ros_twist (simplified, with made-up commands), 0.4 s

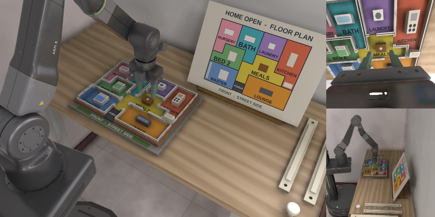R 478 -154 84, 0 0 -100, -18 -98 0, 49. Base. Camera -255 -518 842, 64 26 -72, 39 -92 2

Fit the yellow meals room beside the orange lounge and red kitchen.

twist: {linear: {x: -0.107, y: 0.041, z: 0.168}, angular: {x: 0.00, y: 0.00, z: 0.00}}
gripper: {position: 0.089}
cmd_vel: {linear: {x: 0.000, y: 0.000}, angular: {z: 0.000}}
